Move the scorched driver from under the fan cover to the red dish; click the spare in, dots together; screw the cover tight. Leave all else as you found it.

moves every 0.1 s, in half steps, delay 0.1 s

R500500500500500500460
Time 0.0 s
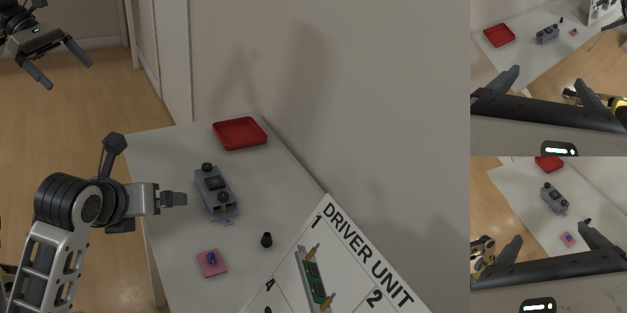C536 R473621378527565571596474487110e437641298 L415603463570563467454505411110e332618509

R507510507502500500460
R521524517504500497460
R538544532505500495467
R552558544506500491500
R560568552510506488500
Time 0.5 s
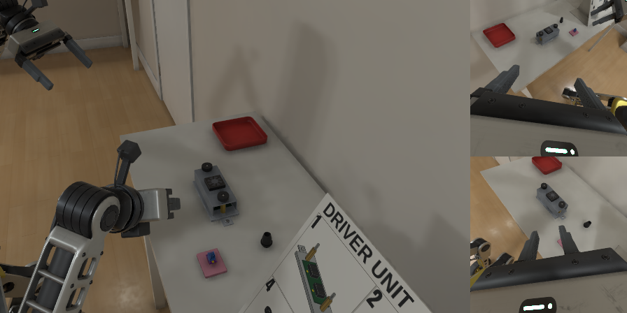C536 R479628383529563572595472486040e435642298 L415603463570563467454505411110e332618509

R563570556513512483500
R557562557513520481500
R550550552509526482500
R535532547502530486500
R521516541492534491500
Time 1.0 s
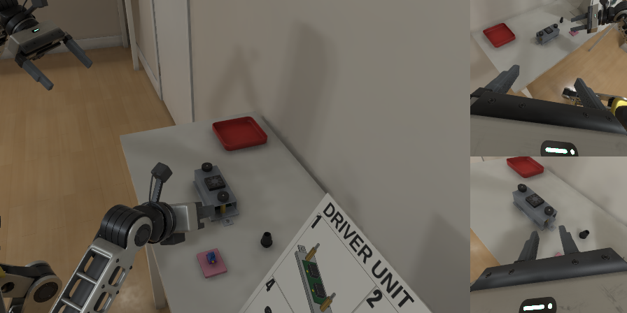C536 R494644397548551571587461469040e434647301 L415603463570563467454505411110e332618509

R514502534484532501500
R511494527479528510500
R510492521478524514500
R508492513478520516500
R508494509479516520500
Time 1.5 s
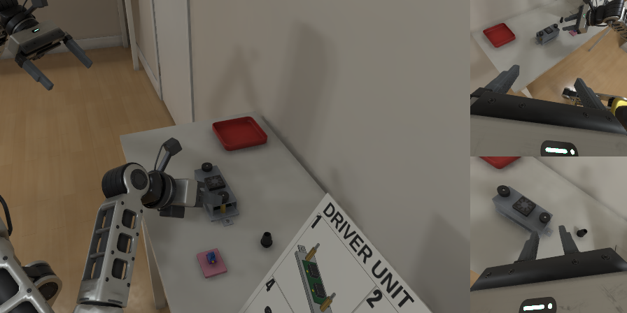C536 R497644405561564547579458455040e456639312 L415603463570563467454505411110e332618509

R506496513478512526500
R505494517479510528500
R507494517479510530500e542490580
R507494515479508532500e538472566
R509494515479508532500e534462557
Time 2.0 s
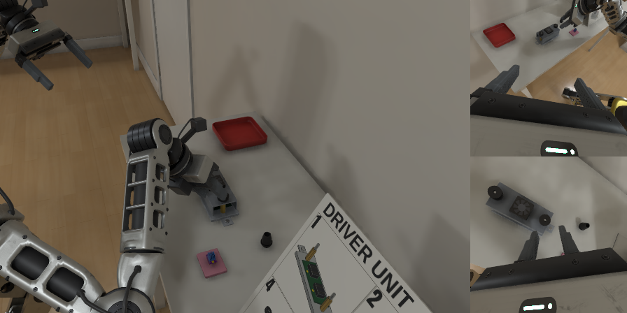C536 R499643409546585526583469453040e470635331 L415603463570563467454505411110e332618509

R509496515481508532500e529460552
R509496515484506533500e524462546
R510496512484504533500e520462545
R510498512484504533500e516464544
R510500512485504531500e512470543
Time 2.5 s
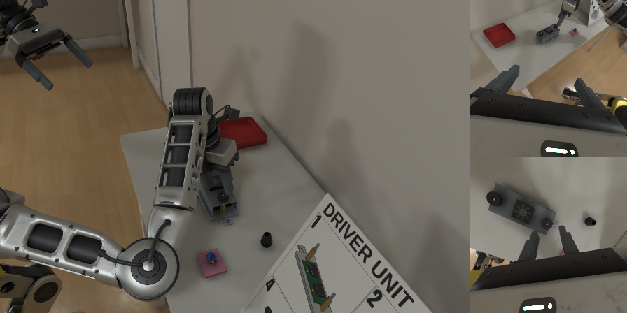C536 R502642412519598508587487452040e477624345 L415603463570563467454505411110e333618509

R508500511488504526500e510468535
R506500509492502522500e506472523
R505498505e504480511
hold
R500500498500500500500
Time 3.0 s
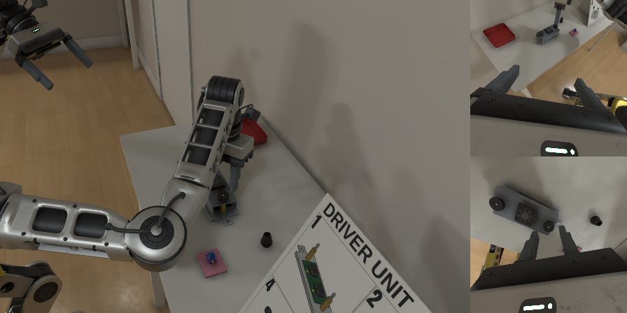C536 R503642414500600500587500450040e480617353 L415603463570563467454505411110e332618509

hold
hold
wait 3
R500512500500512500500e501496494
R500524500500524500500e500496488
R500530500500532500500e499494482
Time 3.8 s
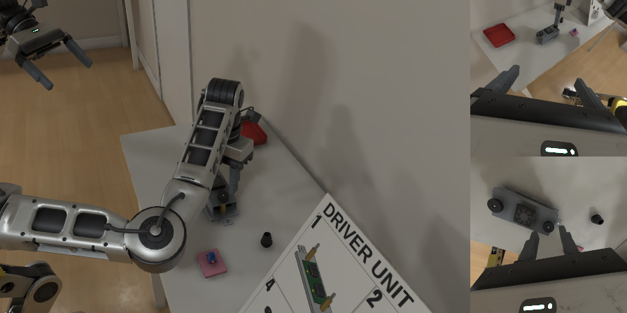C536 R503644414500600500584500445040e480616352 L415603463570563467454505411110e333618509

R498532500500536500500e502486486
R500530500500534500500e499490484
R500522500500528500500e498498488
R500512500500516500500e499500496
R500506500500506500500
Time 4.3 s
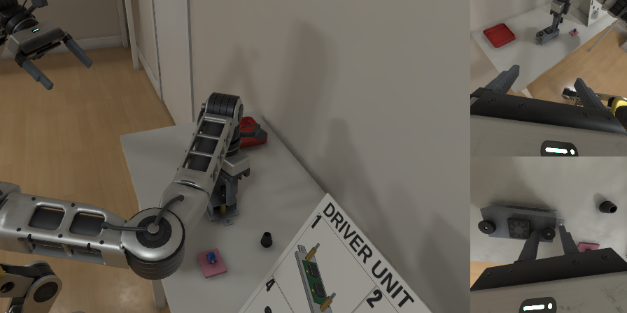C536 R503651414500600500565500424040e480614349 L415603463570563467454505411110e332618509

hold
hold
R500500500500500500460
hold
hold
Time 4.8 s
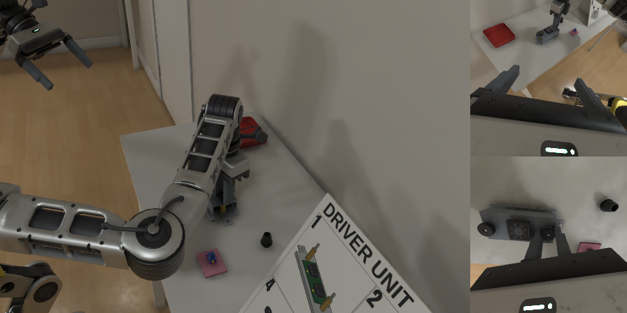C536 R503651414500600500564500423024e480615348 L415603463570563467454505411110e332618509

hold
R500500500500482500500
R500498500500450500500
R500498500500420500500
R500498500500400500500
R500496500500390500500
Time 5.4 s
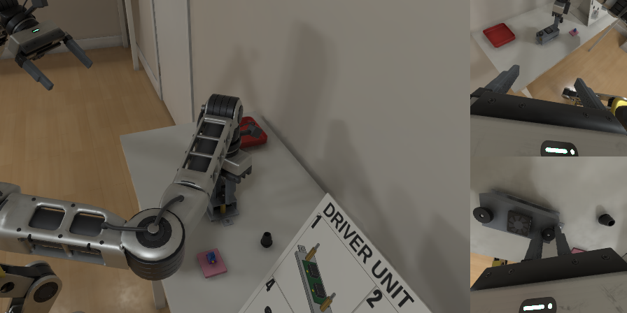C536 R503651414500600500585500448024e480614348 L415603463570563467454505411110e332618509

R500496500500386500500
R500496500500386500500
R500496500500388502500
R500494500500388500500
R500494500500386500500
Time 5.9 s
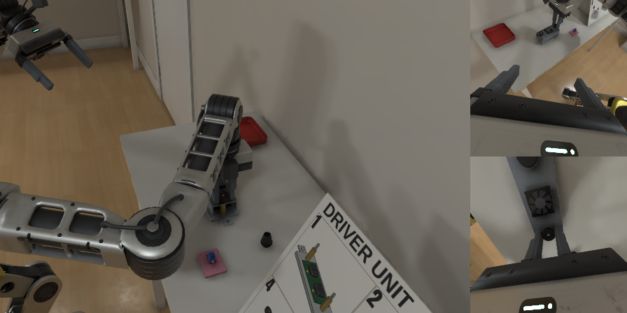C536 R503651414500600500589500546024e480613348 L415603463570563467454505411110e332618509

R500494500500386500500
R500494500500386500500
R500494500500388500500
R498494500500388500500
R498494500500386500500
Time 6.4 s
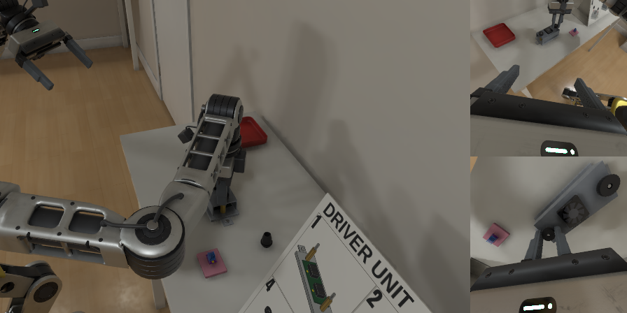C536 R503651414500600500505500600024e480613348 L415603463570563467454505411110e332618509

R500494500500386500500
R500494500500394500500
R500494500500406500500
R500494500500432500500
R500494500500468500500
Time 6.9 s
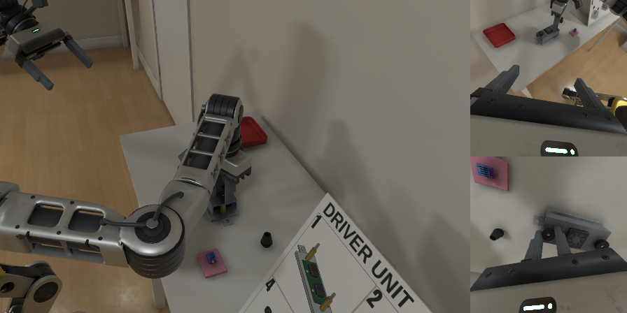C536 R503651414500600500420500559024e480612348 L415603463570563467454505411110e332618509

hold
hold
R500494500500522500511
R500496500500550500500
R498502498500578502500
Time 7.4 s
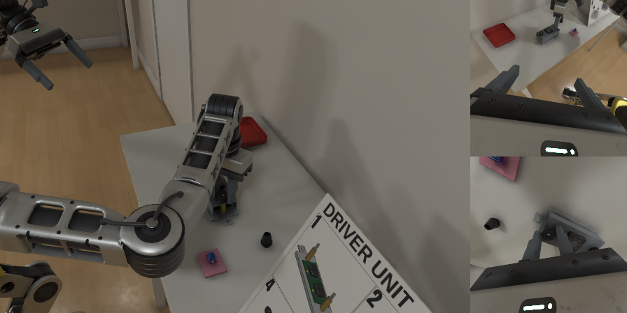C536 R503650414501600500415500552035e480612348 L415603463570563467454505411110e332618509

R498506498500600502500
R498504500500610500500
R500502500498612500500
R500502500500614500500
R500502500500614500500e500500498
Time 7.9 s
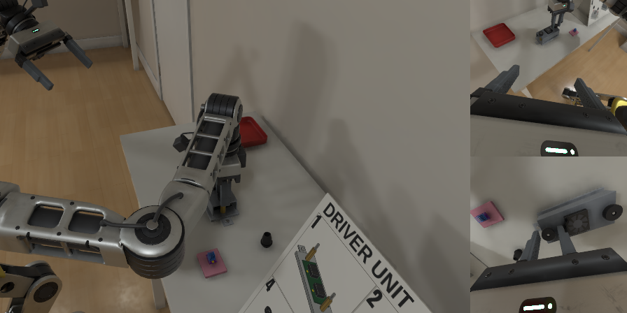C536 R503651414500600500487500599035e480613348 L415603463570563467454505411110e332618509

R500502500500614500500
R500500500500612500500
R500500500500612500500
R500500500500614500500
R500500500500614500500
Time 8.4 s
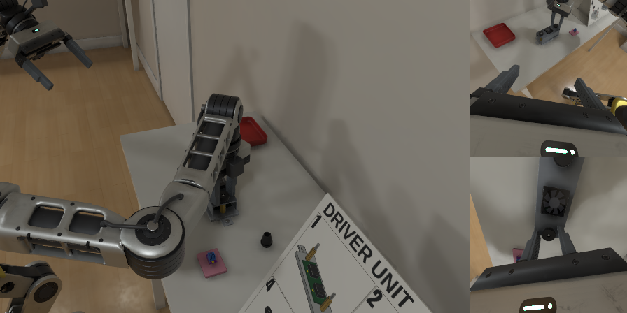C536 R503651414500600500579500561035e480613348 L415603463570563467454505411110e332618509

R500500500500612500500
R500500500500612500500
R500500500500614500500
R500500500500614500500
R500500500500612500500
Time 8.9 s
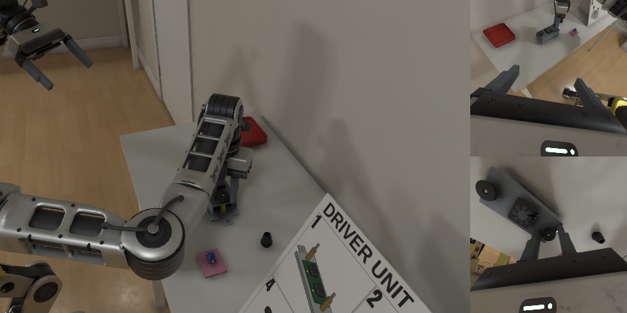C536 R503651414500600500593500462035e480615349 L415603463570563467454505411110e332618509

R500500500500612500500
R500500500500614500500
R500500500500614500500
R500500500500614500500e500500500
R500500500500612500500e501486494
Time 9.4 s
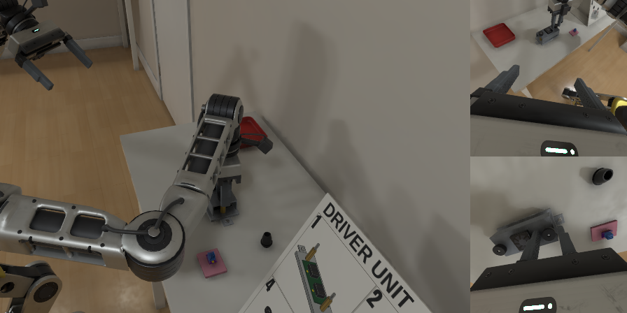C536 R503651414500600500514500401035e480616349 L415603463570563467454505411110e332618509

R500500500500612500500
R500500500500614500500
R500500500498614500500
R500500500500612500500
R500500500500608500500e500498498
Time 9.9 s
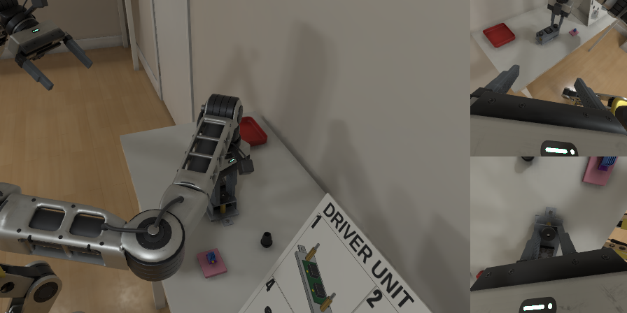C536 R503651414500600500422500438035e480615349 L415603463570563467454505411110e332618509

R500500498500590500500
R500498500500564500500
R500500500500534500500
hold
R500500500500502500500
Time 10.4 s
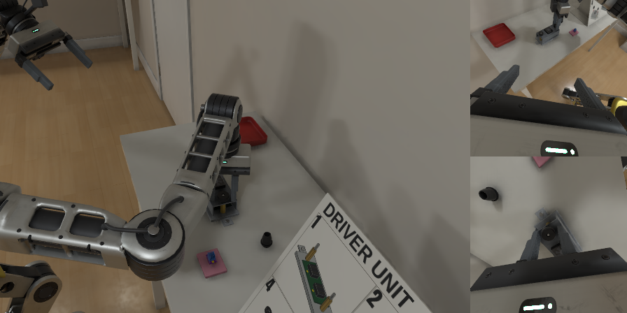C536 R503651414500600500400500503035e480615349 L415603463570563467454505411110e332618509

hold
hold
R500500500500476500465
R500500500500450500500
R500498500500422500500
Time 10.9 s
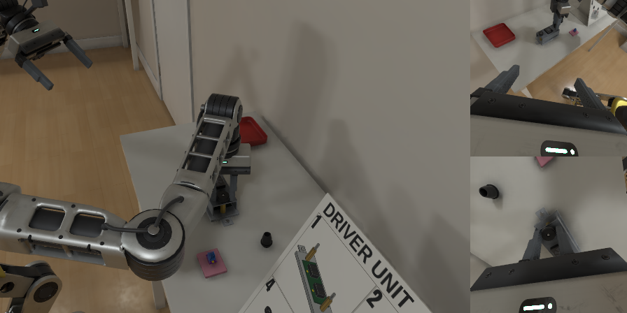C536 R503651414500600500400500492024e480615349 L415603463570563467454505411110e332618509

R500498500500400500500
R500498500500390500500
R500496500500388500500
R500496500500386500500
R500496500498386500500
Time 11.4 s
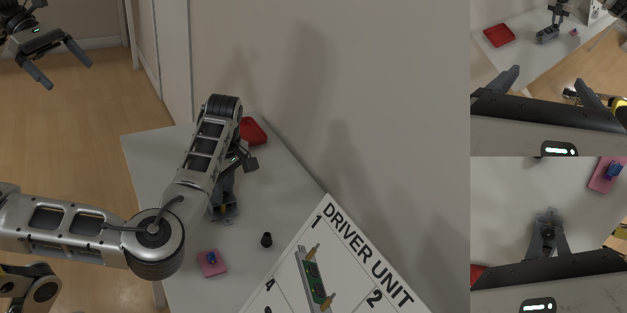C536 R503651414500600500447500415024e480614348 L415603463570563467454505411110e332618509

R500494500500386500500
R500494500500386500500
R500494500500388500500
R500494500500388500500
R500494500500386500500
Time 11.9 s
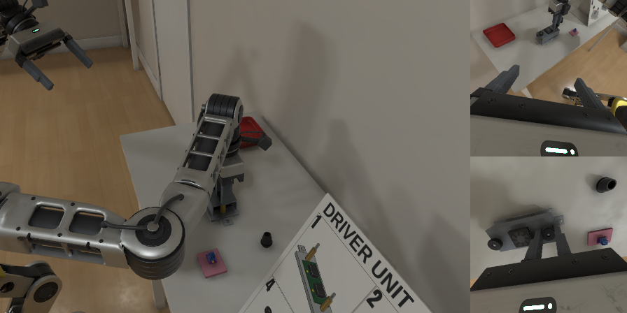C536 R503651414500600500546500411024e480613348 L415603463570563467454505411110e332618509

R500494500500386500500
R500494500500386500500
R500494500500386500500
R500494500500388500500
R500494500500388500500
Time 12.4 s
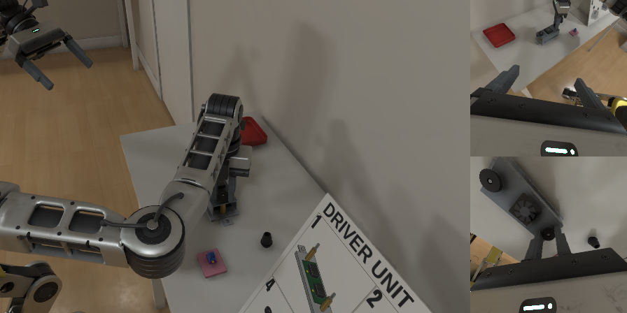C536 R503651414500600500600500496024e480613348 L415603463570563467454505411110e332618509

R500494500500386500500
R498494500500386500500
R498494500500386500500
R498494500500386500500
R498496500500388500500
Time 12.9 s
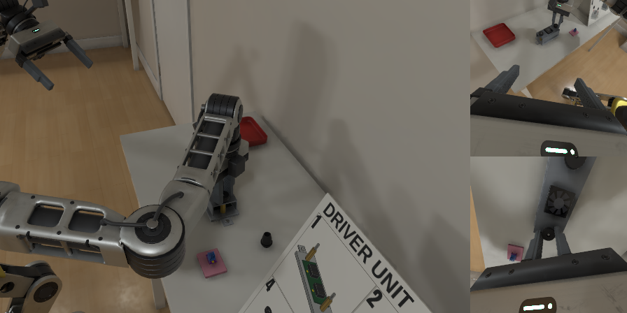C536 R503651414500600500554500584024e480612348 L415603463570563467454505411110e332618509

R498496500500388500500
R498496500498386500500
R498496500498386500500
R498496500498386500500
R498496500498390500500
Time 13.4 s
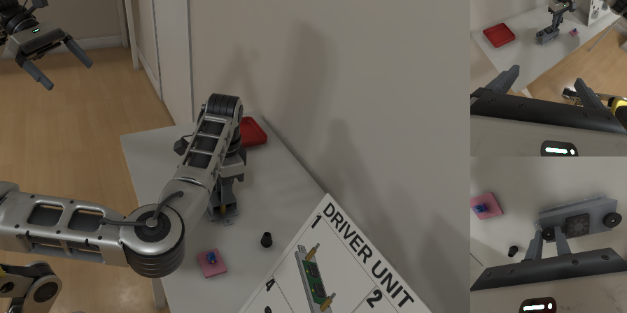C536 R503651414500600500455500589024e480611348 L415603463570563467454505411110e332618509

R498496500500410500500
R498496500500436500500
R500496498500466500500
R500496500500488500500
hold
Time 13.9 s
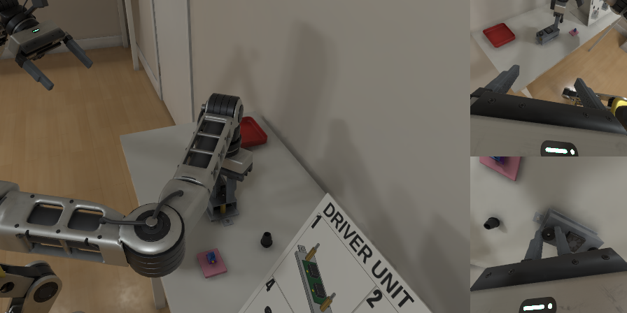C536 R503651414500600500412500547024e480611347 L415603463570563467454505411110e332618509

hold
R500496500500522500511e500494498
R500496498500550500500
R498500498498580500500
R500506498498600500500
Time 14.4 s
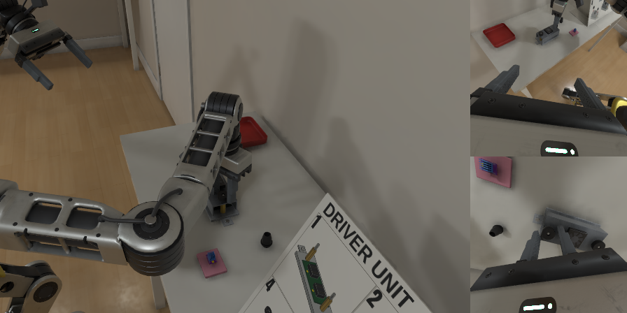C536 R503650414500600500426500567035e480610347 L415603463570563467454505411110e332618509

R500504500500610500500
R500502500500612500500
R500502500500614500500
R500502500500614500500
R498500500500612500500
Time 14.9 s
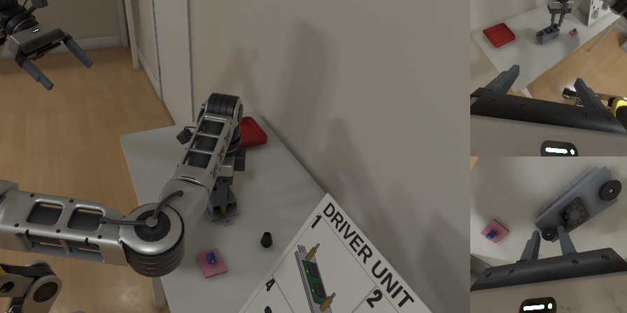C536 R503651414500600500518500598035e480611348 L415603463570563467454505411110e332618508

R500500500500612500500e499498496
R500500500500614500500
R500500500502614500500
R500500500500612500500
R500500500500612500500
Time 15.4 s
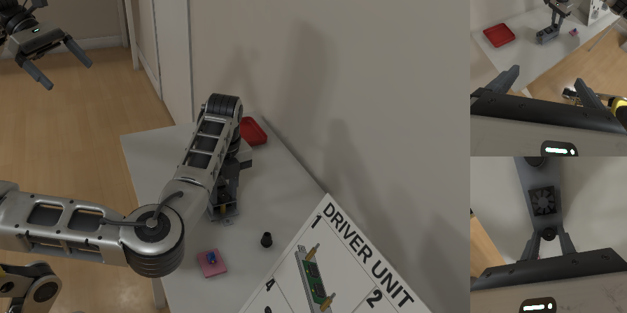C536 R503651414500600500594500534035e480612348 L415603463570563467454505411110e332618509

R500500502500614500500
R500500500500614500500
R500500500500614500500
R500500500500612500500
R500500500500612500500
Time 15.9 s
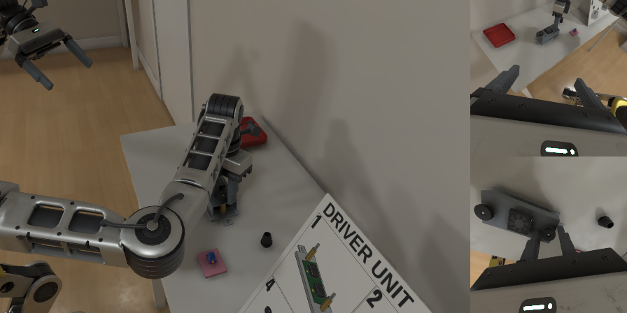C536 R503651414500600500577500436035e480613348 L415603463570563467454505411110e332618509

R500500500500614500500
R500500500500614500500
R500500500500612500500e500500498
R500500500500612500500
R500500500500614500500
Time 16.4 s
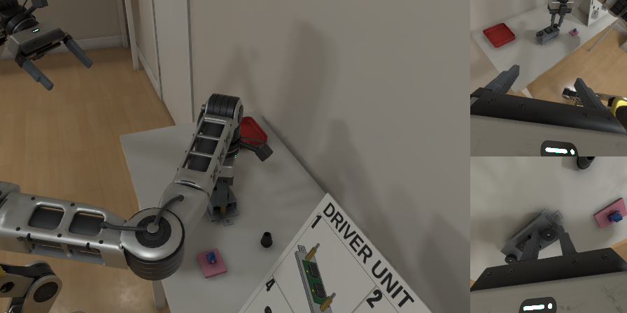C536 R503651414500600500483500401035e480614348 L415603463570563467454505411110e332618509

R498500500498614500500
R500500500498612500500
R500500500500612500500
R500500500500610500500
R500500500500590500500
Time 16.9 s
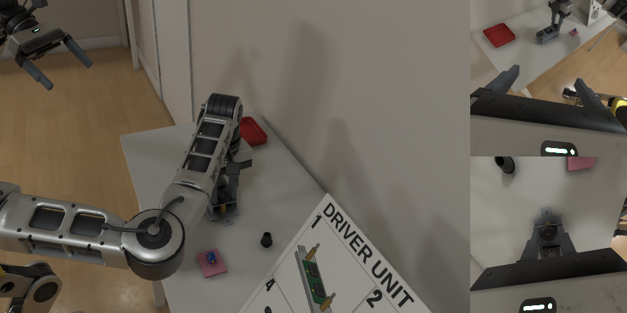C536 R503651414500600500407500464035e480615349 L415603463570563467454505411110e332618509

R500500500500564500500
R500500500500534500500
R500500500500512500500
hold
hold
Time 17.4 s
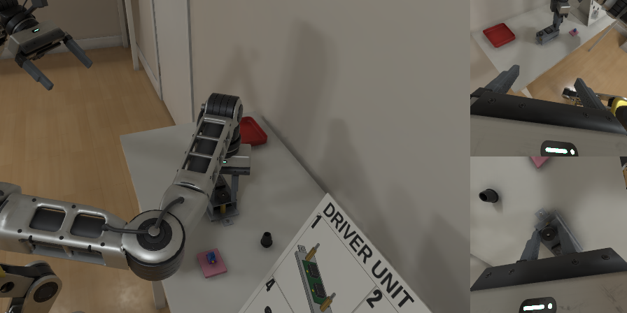C536 R503651414500600500400500504035e480616349 L415603463570563467454505411110e332618509

R500500500500478500465
R500498500500452500500
R500498500500422500500
R500498500500400500500
R500498500500388500500
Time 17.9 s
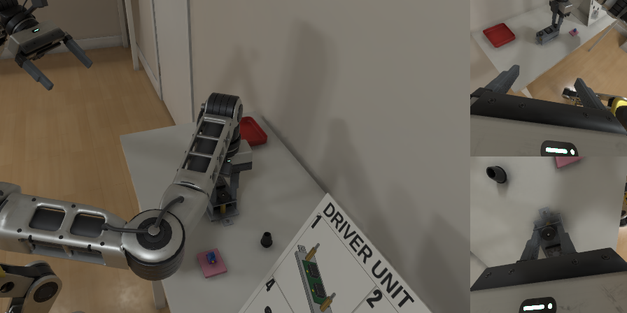C536 R503651414500600500407500462035e480615349 L415603463570563467454505411110e332618509

R500498500500386500500
R500498500500388500500
R500498500500388500500
R500498500500386500500
R500496500500386500500
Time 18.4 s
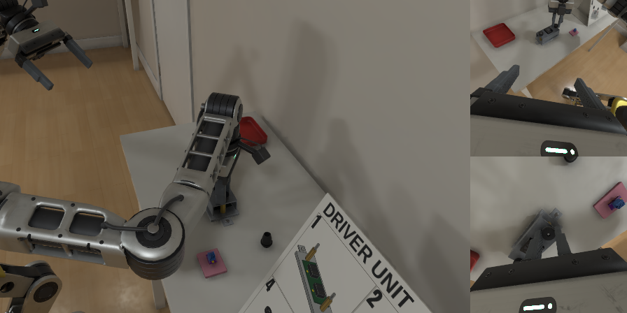C536 R503651414500600500485500401024e480614348 L415603463570563467454505411110e332618509

R500496500500386500500
R500496500500386500500
R500496500500388500500
R500496500500388500500e502488500
R500496500500386500500
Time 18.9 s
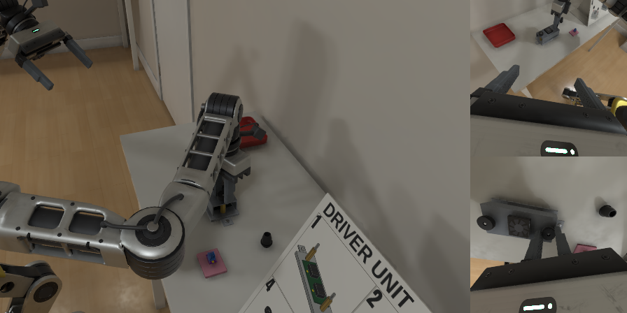C536 R503651414500600500578500438024e480613348 L415603463570563467454505411110e332618509

R500496500500386500500
R500496500500386500500
R500496500500386500500
R500496500500388500500
R498498500500388500500
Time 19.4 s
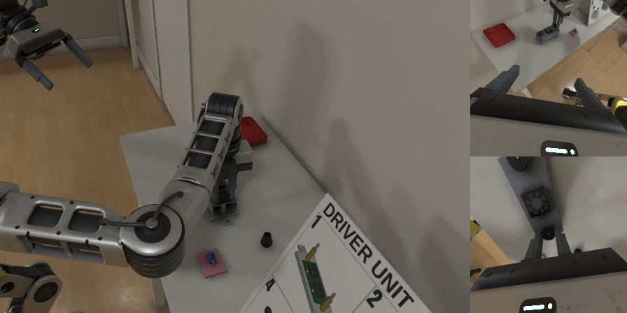C536 R503650414500600500593500537024e480612348 L415603463570563467454505411110e333618509

R498498500500386500500
R498498500500386500500
R498498500500386500500
R498498500500386500500
R498498500500386500500
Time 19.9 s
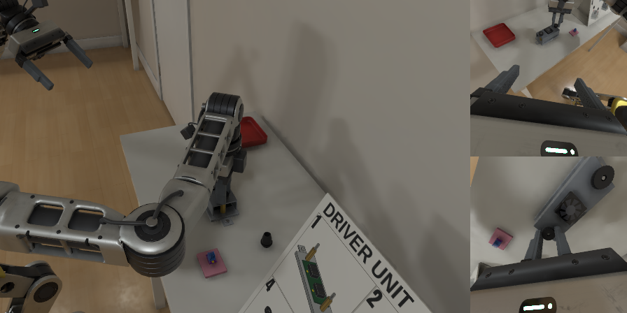C536 R503650414500600500515500599024e480611348 L415603463570563467454505411110e332618509

R498498500500388500500
R498498500500388500500
R498498500500390500500
R498498500500410500500
R498498500500436500500
